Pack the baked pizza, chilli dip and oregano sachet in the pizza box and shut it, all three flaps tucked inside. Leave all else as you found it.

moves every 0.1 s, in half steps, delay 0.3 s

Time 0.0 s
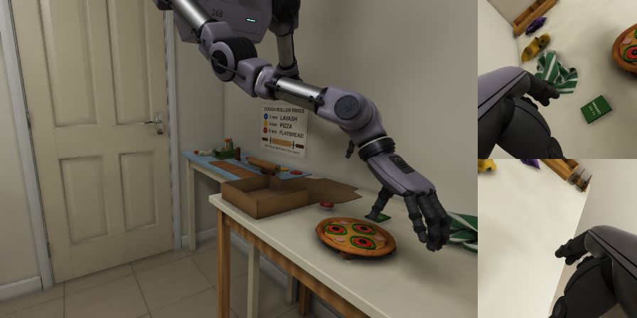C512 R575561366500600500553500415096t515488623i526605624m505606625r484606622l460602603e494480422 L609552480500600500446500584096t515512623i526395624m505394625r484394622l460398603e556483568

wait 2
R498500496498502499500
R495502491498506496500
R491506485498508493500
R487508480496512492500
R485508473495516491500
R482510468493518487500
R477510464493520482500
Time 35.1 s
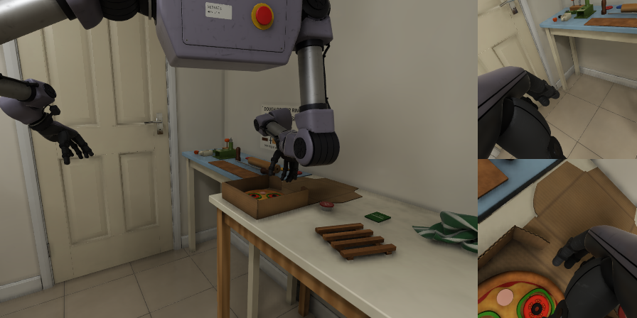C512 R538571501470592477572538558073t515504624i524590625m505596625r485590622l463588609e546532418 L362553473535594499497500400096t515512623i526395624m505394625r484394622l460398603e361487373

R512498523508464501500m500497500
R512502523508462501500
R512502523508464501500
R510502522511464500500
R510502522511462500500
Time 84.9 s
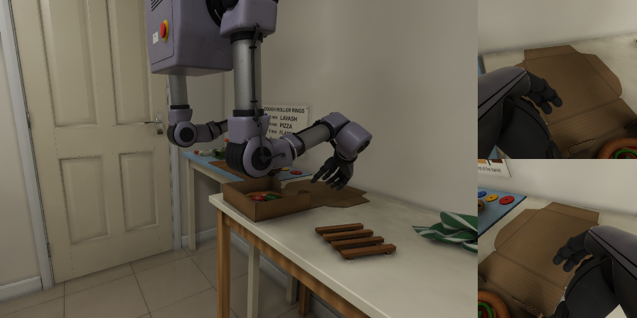C512 R571569470448577536574521564070t515506624i524591626m505590625r485593622l464587609e504535402 L538568524510573432410478463068t515494625i524412626m505412625r485408621l463411609e446535497

R554488531480554530500t500512500i500496500m500498500 L564488521466452535500t500499500i500501500m500502500
R553492532480556530500t499500500i500498500 L564490521468450536500t500492500i500506500m500504500
R553494530481556528500t500497500 L563494520471450536500t500507500i500498500m500499500
R551496529481556526500 L562496517472450537500m500499500
R553500530479558522500 L564502518475450536500
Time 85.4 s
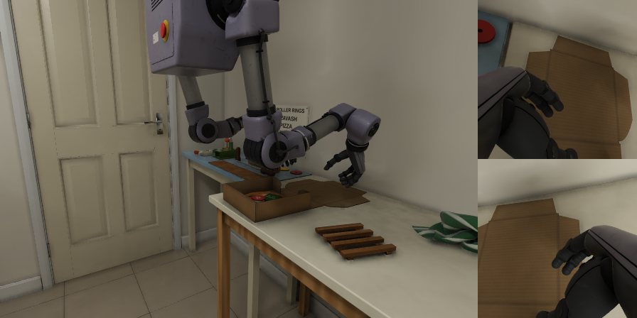C512 R587564479446567551582556513054t515516624i524584626m505585625r486585622l464585610e517532420 L556562530524552418448436443054t515486625i524417626m505416625r486415621l464415610e469531503

R552506531478560519500 L561510519475448536500
R550520530481560516500 L557526518478448536500
R548538529480560513500 L554544515482448537500
R550562527480560510500 L555564514484446538500
R545574526482556507500 L550574513486450535500
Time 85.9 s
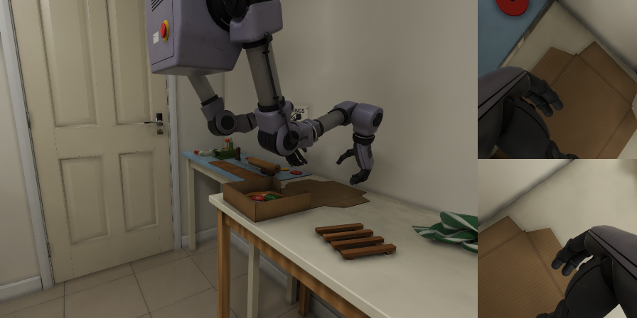C512 R601565487463568564563569463059t515510624i524584626m505584625r486585622l464585610e527526434 L573564534545545423498414449060t515490624i524416626m505415625r486415621l464415610e485524507

R528554516489536504500 L530554510492466521500
R509522504 L509522504498486509500
hold
hold
L500500500 B499500499
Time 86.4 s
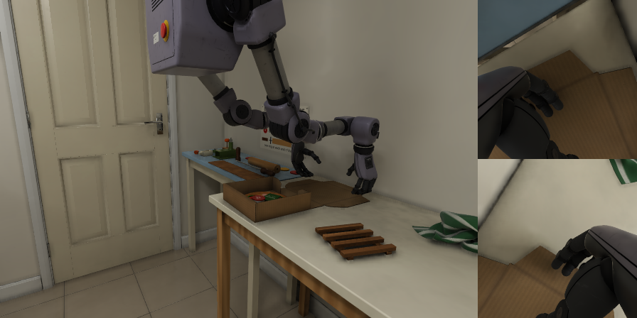C512 R610578492483573566539566436059t515510624i524584626m505584625r486585622l464585610e534520441 L583577538558550435533413463060t515490624i524416626m505415625r486415621l464415610e497516512

B497499492
B493499481
B491498476
B494499484
hold
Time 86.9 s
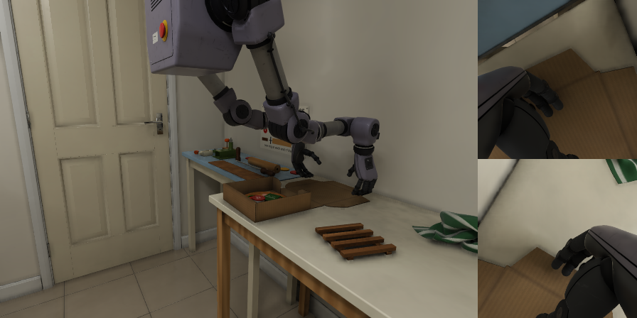C512 R610578489484573566539566436059t515510624i524584626m505584625r486585622l464585610e533520440 L584577536557550435533413462060t515490624i524416626m505415625r486415621l464415610e497516511

hold
hold
hold
hold
hold
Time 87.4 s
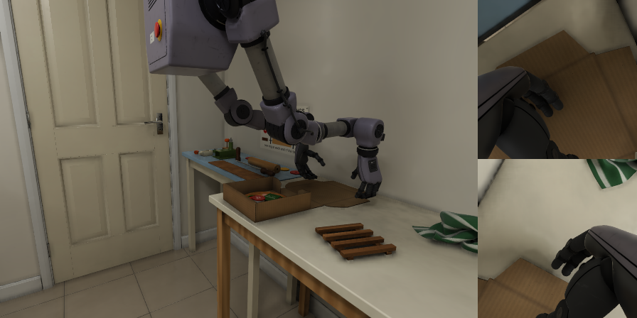C512 R610578483486573566536566434059t515510624i524584626m505584625r486585622l464585610e531520436 L585577530555550433532413461060t515490624i524416626m505415625r486415621l464415610e498516508

R496528509487500494500 L508524488503502502500
R492552516479500488500 L513546477505502503500
R488552518481500489500 L511548481505502503500
R491536513487500491500 L504536491
R495520511 L501526498
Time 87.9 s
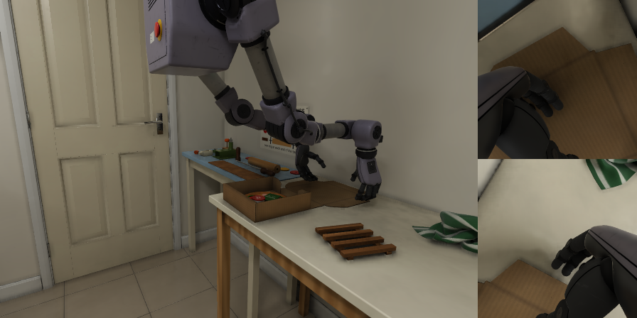C512 R610583483489579561539560430059t515510624i524584626m505584625r486585622l464585610e530519439 L587582527553552433532414460060t515490624i524416626m505415625r486415621l464415610e500515508

R495510511497500498500 L498526499
R494504508 L499522494m500492501
R493504507502502501500 L500518493m500488502
R493504507 Li500496500m500484502r500496501
R493504507505500503500 Li501495500m500482502r500495501
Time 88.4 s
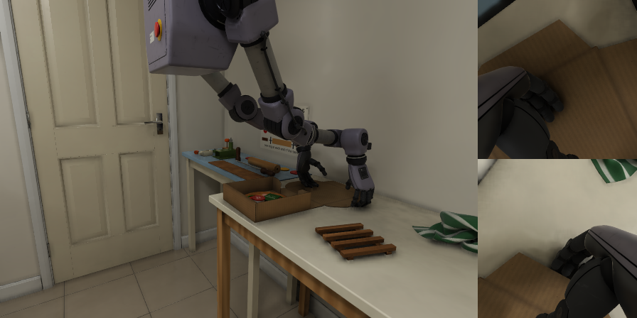C512 R608589486492583555541553426059t515510624i524584626m505584625r486584621l464585610e530517442 L587587527552554434534416458052t515490624i524419626m505426624r486419621l464415610e503512509

R494504506514500507500r500501501 Li501494500m500480502r500495501
R496502499524500514500m500499501 Li501493500m500478502r500495500
R498504496532500517500m500498501 Lm500477501r500495500
R499504494534500518500m500497501 Li501493499m500475501r500495500
R498504496535500519500r500499500 Li501493499m500474500
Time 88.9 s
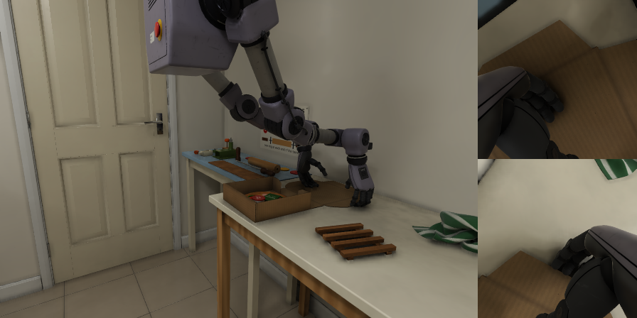C512 R608588487490580560539558429060t515510624i524584626m505586625r486585621l464585610e530518442 L587587527552555435535417457053t515490624i524419626m505425624r486417622l464415610e503511509

R497504498537500520500 Li501493499m500474500r500496500
R497506498539498521500m500498501 Li501493500m500473500
R494506501540498522500 Lm500472500
R493506503540500522500 Lm500471500
R491504506541500521500m500502501 Lm500471499
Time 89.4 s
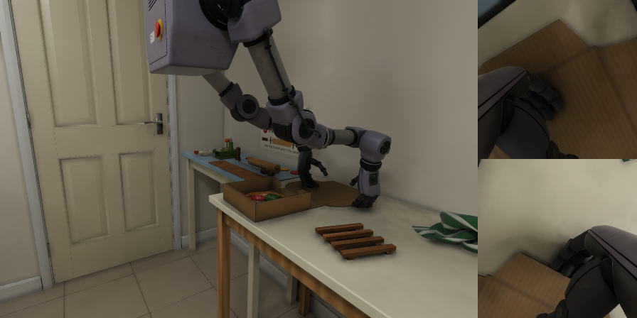C512 R610586483479557579528581449059t515510624i524584626m505583625r486584622l464585610e537520430 L588586527551556435536417457056t515490624i524416625m505422625r486414622l464415610e503511509

R488502507541500521500m500503501 Lm500470499r500499500
R493500500535500519500m500505501
R497496493530500516500m500507500r500502500 Lm500469498r500500499
R494496498527500514500r500501500 Li500495501m500469498
R491496503521500512500m500506499 Lm500468498r500501500
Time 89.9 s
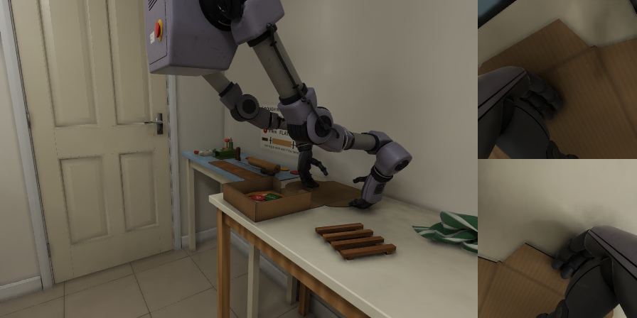C512 R610584483472527592513596476058t515509624i524584626m505580626r486584622l464585610e545518422 L588586527552555435535417457058t515491624i524415625m505420625r486413622l464415610e503511509

R491494503m500506499 Lm500467497r500502500
R490492508 Lm500467497
R488490511 Lm500466496r500501500
R490488515501500498500m500501500
R490486515495500497500m500497500 L493524496m500465496
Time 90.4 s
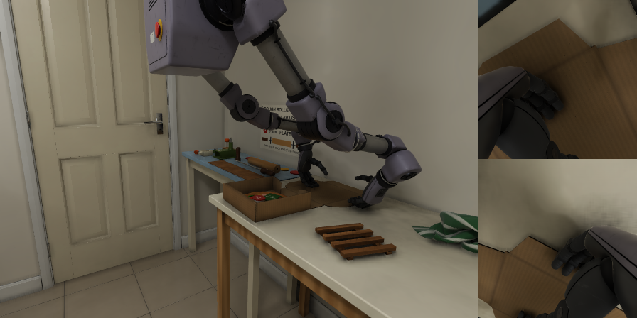C512 R609582484471513595506599488061t515509624i524584626m505587625r486585622l464585610e548517419 L588586527552555435535417457058t515491624i524416626m505420626r486415621l464415610e503511508

R492488516489500498500 Li500495499m500466496
R490492518486502500500m500497500
R488492521484502499500
R486492524482502498500 Li500496499
R485492529482502498500
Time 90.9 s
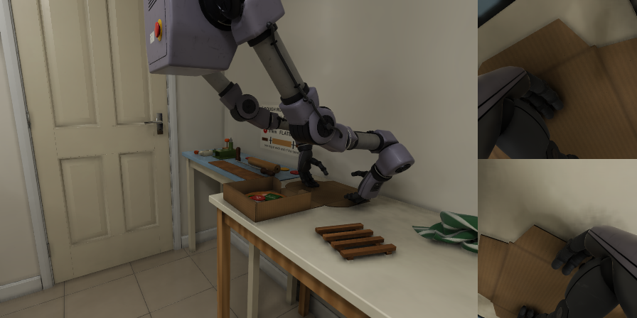C512 R607579488471518594508598483060t515509624i524584626m505586625r486585622l464585610e544519421 L588586527552555435535417457058t515491624i524415626m505419626r486415621l464415610e503511508

R484492530485502497500
R483498532486500495500 Li500497500
R481504531486500495500
R482508534485498494500
R483512529483498496500
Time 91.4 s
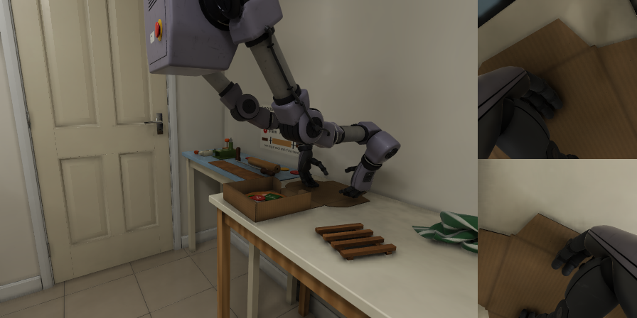C512 R604578495473534590510594468060t515509624i524584626m505585625r486585622l464585610e538519430 L588586527552555435536417457059t515491624i524415625m505419626r486415621l464415610e504511509

R485516526486498495500 Li500498501
R484522523486496495500
R488524521486496495500
R492524516488498497500 L492522497i500498500
R492522512492498497500 L490508500
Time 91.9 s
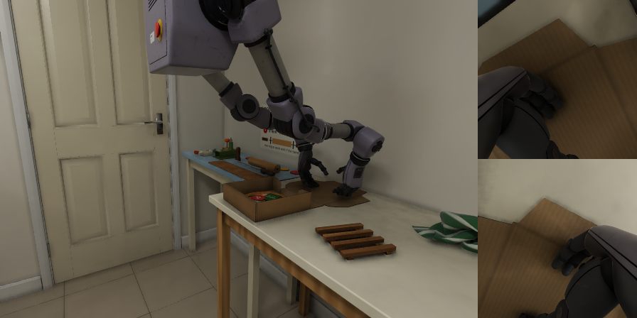C512 R600582503473546585514589456060t515509624i524584626m505585625r486585622l464585610e536516439 L588586527552555435535417457058t515491624i524415626m505419626r486415621l464415610e503511508

R494516506494498498500 L486494507499502494500m500466496
R492512504 L470482533507502497500i500501500
R492508504m500506501 L455476559518502502500i500502500m500477496
Rm500507501 L448480573528504505500m500488498
Rm500508501 L448486581534504506500m500496499
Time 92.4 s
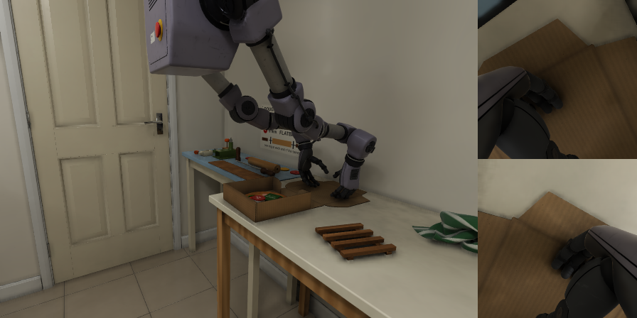C512 R599586505473553580517585450057t515509624i524584626m505579625r486585622l464585610e537513443 L587583529552556436535417456069t515491624i524413626m505400625r486415621l464415610e501514508

Rm500509501 L446492584536504507500m500521503
Rm500510501 L449496579536502507500m500526503
Rm500510501 L466498550524500504500m500523502
Rm500511501 L487500520m500512500
L498500503502500501500
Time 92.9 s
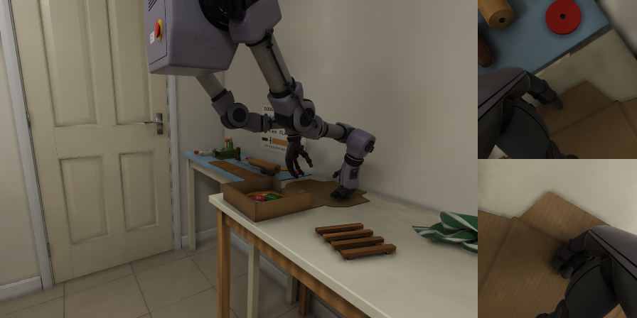C512 R599585505473554580518584449058t515509624i524584626m505580625r486585622l464585610e537513444 L574580550547575453537435433066t515491624i524415626m505404625r486415621l464415610e493520508

Rm500512500
L499506497502500501500
Rm500512500 L502528494514500507500
Rm500513500 L506546487524500514500
L510544482523500513500
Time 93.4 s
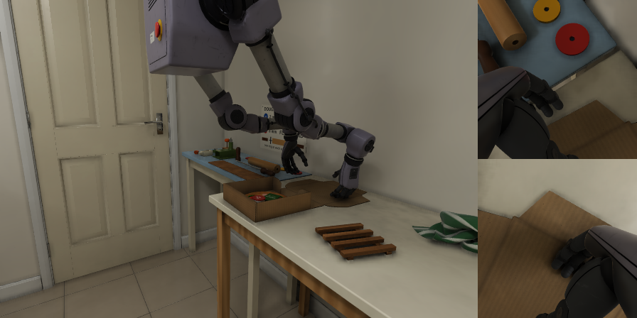C512 R599585505473554580518584449058t515509624i524584626m505582625r486585622l464585610e537513444 L572580552546578457538439431060t515491624i524415626m505416625r486415621l464415610e492520508

L507532486514500507500
Rm500514501 L505518489
L505510489
L505504489502500501500
Rm500514500 L503504488
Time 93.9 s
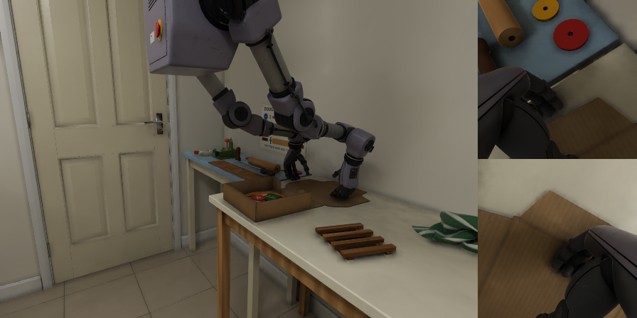C512 R599585505473554580517584449059t515509624i524584626m505582625r486585622l464585610e537513444 L574589549539586468542453423060t515491624i524415626m505416625r486415621l464415610e496518504

L503504488
L503504488
hold
R494512498504500501500m500514500 L501504491r500500501
hold
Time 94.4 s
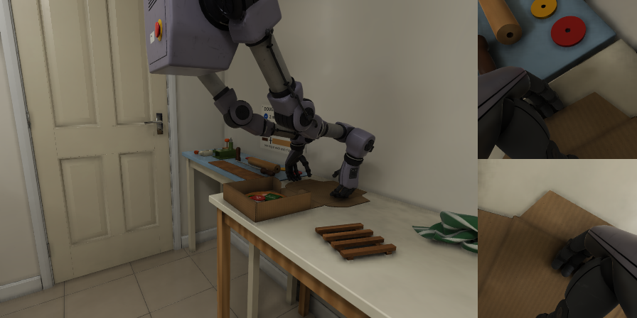C512 R599585506473554580517584449059t515509624i524584626m505583626r486585622l464585610e537512444 L575589548539587470542454422060t515491624i524415626m505415625r486416621l464415610e497517503

hold
L498504496486498493500m500503500
L496502499474498485500r500501500
Rm500515500 L493502503467500480500r500502500
L493502503467500480500m500504500
Rm500515499 L494502501466500482500
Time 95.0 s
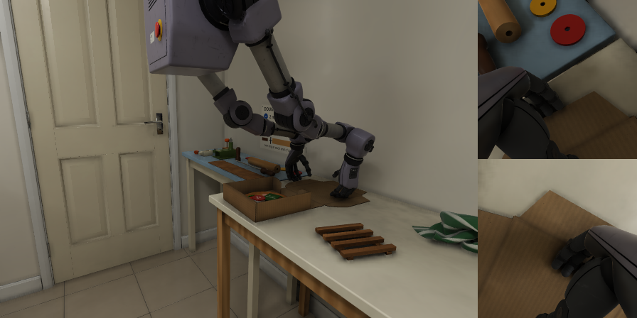C512 R599585506473554580517584449059t515509624i524584626m505583626r486585622l464585610e537513444 L575588548542583464541447426061t515490624i524415626m505414625r486414622l464415610e496518505

L496502499466500482500m500504501
L496502499466500482500
Rm500515500 L497502498466500479500
L497504498464500478500
L497504498461498476500r500499500
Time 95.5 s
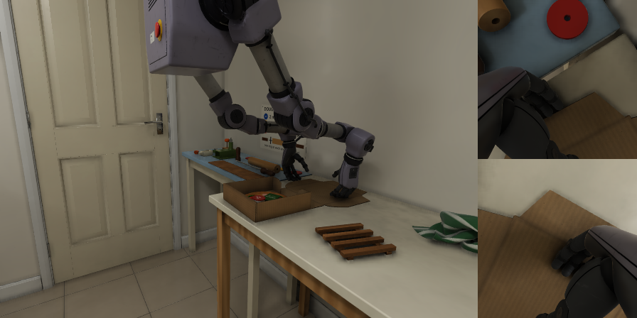C512 R599585506473554580517584449059t515509624i524584626m505584625r486585622l464585610e537513444 L574587551552566446533426441060t515490624i524415626m505415625r486416622l464415610e492520512

L498502496460498478500
L497500493460498478500m500501500
L497498498464496478500
L492496504467496480500m500497500
L494496501472498484500m500496500
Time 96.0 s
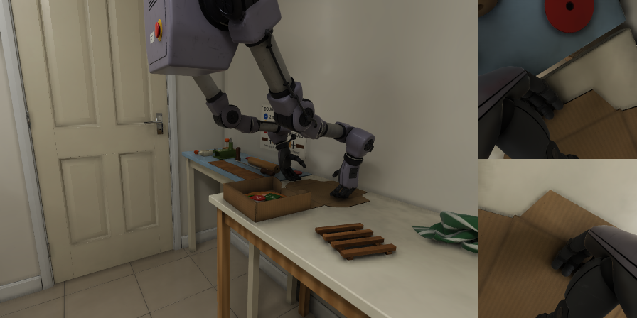C512 R599585506473554580517584449059t515509624i524584626m505583625r486585622l464585610e537513444 L573585552562535430518407469058t515490624i524415626m505420625r486416622l464415610e486519526

Rm500516501 L498496496480500487500m500495500
L498498496487500491500m500495500
Lm500495500
hold
hold
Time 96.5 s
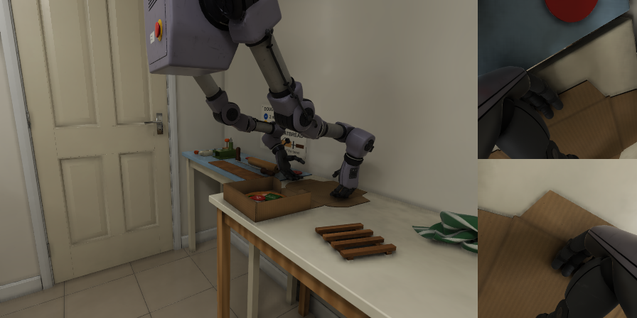C512 R599585506473554580517584449059t515509624i524584626m505584626r486585622l464585610e537513444 L573582552566513426507401488059t515490624i524415626m505418626r486415622l464415610e486517533

Rm500515499 L497498498513502506500m500496499
L496492499526504515500
L497488498531504519500m500498500
L500490500532504517500m500502500
L501494498534504518500
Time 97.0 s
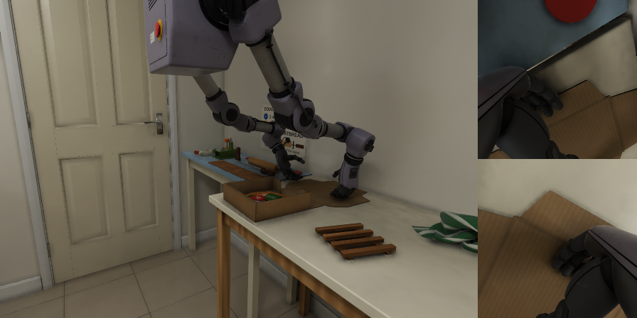C512 R599585505473554580517584449059t515509624i524584626m505584626r486585622l464585610e537513444 L572582552564523427512403480061t515490624i524415626m505413625r486415622l464415610e485519530

L501500496535502519500
L502504494533500520500
L503506492533500520500
L504506493534500518500
Rm500516499 L504508491535500519500
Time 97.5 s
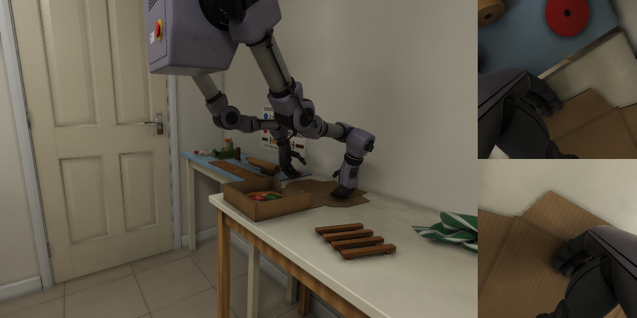C512 R599585505473554580517584449059t515509624i524584626m505584626r486585622l464585610e537513444 L572582552557553437526416452060t515490624i524415626m505415625r486415622l464415610e487521519

L502510489535500519500
L504510491535500519500
L504512491532498517500
L504514491526498515500
Rm500517500 L505518489519500511500
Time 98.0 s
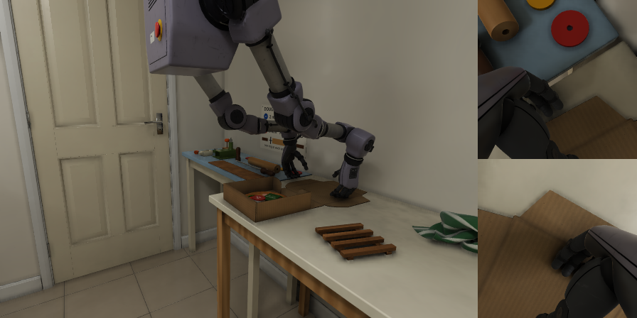C512 R599585506473554580517584449059t515509624i524584626m505584625r486585622l464585610e537513444 L573585551547576455537436432060t515490624i524415626m505415625r486415622l464415610e492520510

L505518489511500505500
L503514488
L504508491502500501500
L503504488
L503504488
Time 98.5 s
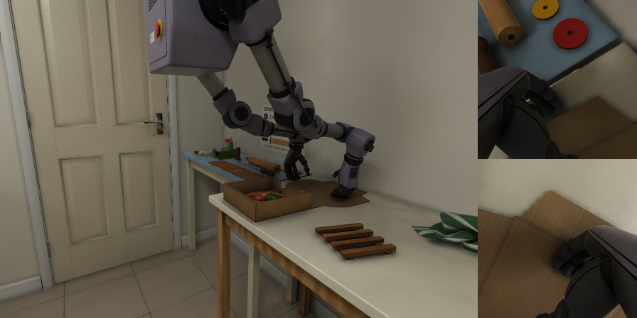C512 R599585506473554580517584449059t515509624i524584626m505584625r486585622l464585610e537513444 L574589549540586469542453423060t515490624i524415626m505415625r486415622l464415610e496518504

L502504489497500498500
L501504491493500496500
L499502494484500492500
L496500499474500485500m500502501r500501500
L495500504468500483500m500503501
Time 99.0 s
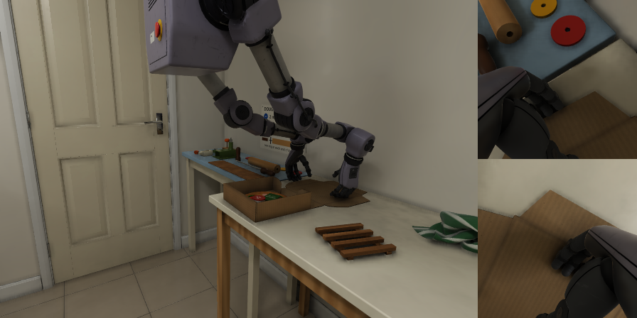C512 R599585506473554580517584449059t515509624i524584626m505584625r486585622l464585610e537513444 L575589548540586468542452423061t515490624i524415626m505414625r486415621l464415610e497517503

L495500504468500483500m500504501
Rm500516500 L496498502468500483500m500504500r500502500
L494496501467500480500
L494494501467500480500m500505500
L494492501467500480500m500506500
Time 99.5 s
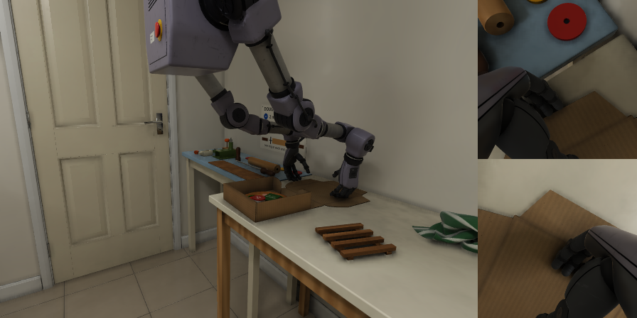C512 R599585506473554580517584449060t515509624i524584626m505584625r486585622l464585610e537513444 L574587549548573452536434435061t515490624i524415626m505413625r486414621l464415610e494519509

L497492501469500481500m500507500r500503500
L498494499470500484500m500508500r500504500
L501494496478500490500m500509500
Rm500515500 L502496489487500494500m500510499
Lm500511499r500501500
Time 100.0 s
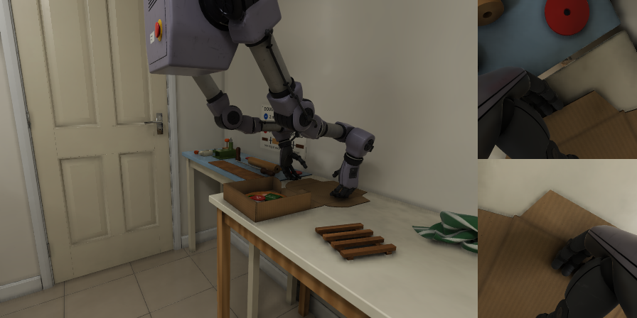C512 R599585506473554580517584449060t515509624i524584626m505584626r486585622l464585610e537513444 L573584552558550435524414456062t515490624i524415626m505412626r486414622l464415610e487521520

Lm500512499r500499500
L505500489495500497500m500513499r500498500
L503500492484498492500
L501498496472498488500m500514498
Rm500514500 L498494499467496485500
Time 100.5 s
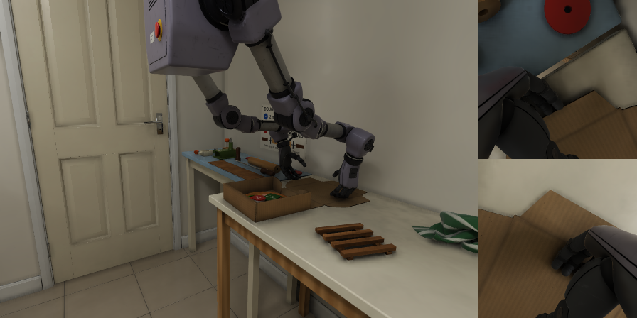C512 R599585506473554580517584449060t515509624i524584626m505585626r486585622l464585610e537513444 L572584552559546433522412459062t515490624i524415626m505412626r486416621l464415610e487520522

L498494499466496482500m500510499
L492496509471494483500m500495501
L493494510473494482500m500491501
L494494506477494484500
L494494501482496488500
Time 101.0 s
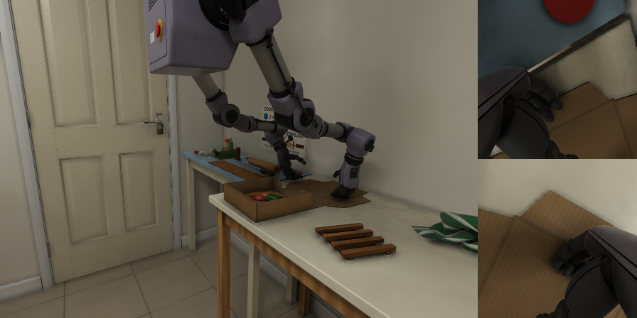C512 R600585505473554580518584449060t515509624i524584626m505584626r486585622l464585610e537513444 L573582552565521427512402483056t515490624i524415626m505424624r486415621l464415610e485518531

L499494494490498493500m500498500
Rm500514500 L504496491
L507496486505500503500
Rm500513499 L507494486510502507500
L503494488
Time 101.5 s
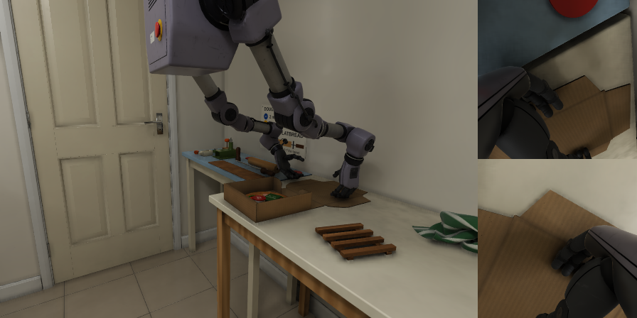C512 R600585505473554580518584449060t515509624i524584626m505584626r486585622l464585610e537513444 L573580552569505428503400496060t515490624i524415626m505416625r486415621l464415610e484517534

hold
Rm500514500
hold
hold
hold
L496502502
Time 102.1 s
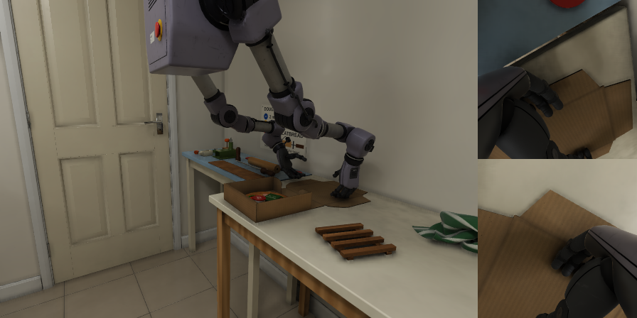C512 R600585505473554580518584449059t515509624i524584626m505584625r486585622l464585610e537513444 L574579550568510427506401492060t515490624i524415626m505416625r486415621l464415610e483519531

hold
hold
Rm500514501
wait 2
Lt500501500i500499500m500501500
Lt500505501i501494501m500511497r501507499l500502500
Lt500513501i501487501m500532479r502526489l504518499
Lt500518499i502483499m500538461r503543465l508539486
Lt500516498i501487498m500527456r502536451l509545461
Lt500510498r501518460l505528452
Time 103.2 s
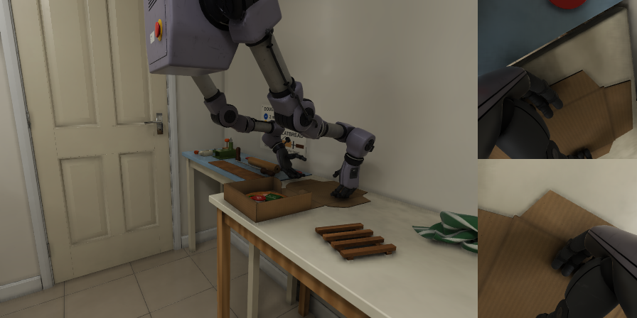C512 R600585505473554580518584449060t515509624i524584626m505584626r486585622l464585610e537513444 L574579550568510427506401492062t515493625i524411626m505422623r486419621l464417610e483519531

Lm500501488l501508465
Lm500500496r500501493l500500488
Rm500513500 Lr500500496l500499497
L496484502t500497501i500503501
L493456507503504499500t500494501i499506501r500499498l500499498
